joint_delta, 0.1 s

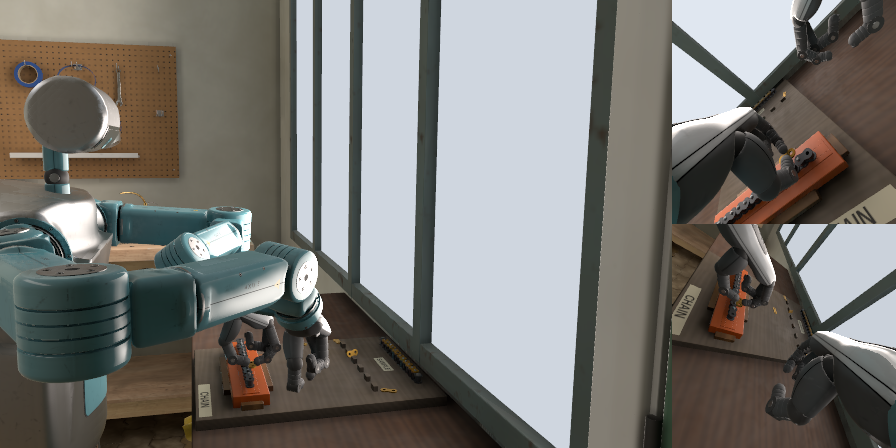R joints 107 72 -96 119 98 -52 -10, 469 -242 90, 0 0 -100, 58 82 0, 12, tips 18 28 106, 17 66 108, 6 43 74. L joints 98 -2 -93 113 50 -105 112, 408 -78 64, 4 0 -100, -100 -1 -4, 0, tips 18 -35 106, 19 -55 108, 7 -44 65. Torso joints 234. Base. Camera 310 -1067 445, 24 96 -13, 97 -24 1

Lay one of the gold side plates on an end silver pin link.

Rt500499500i500500500m499500500 L493497497505500493513501t501496499i501504499m500500500 B500500500
